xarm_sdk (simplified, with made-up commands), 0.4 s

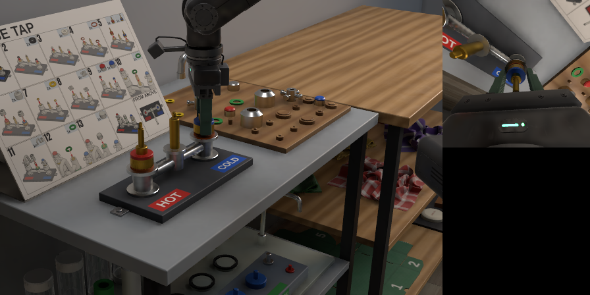R 230 542 84, 0 -1 -100, 100 -7 0, 45. Base. Camera -925 768 546, 89 -20 -40, -21 -98 1
arm.set_servo_cartesian([230.0, 541.8, 84.2, 180.0, 0.3, 85.8])
arm.set_gripper_position(345)
base.move(0.0, 0.0, 0.0)

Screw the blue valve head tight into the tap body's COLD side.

arm.set_servo_cartesian([229.8, 541.7, 85.2, 180.1, 0.3, 141.3])
base.move(0.0, -0.1, 0.0)
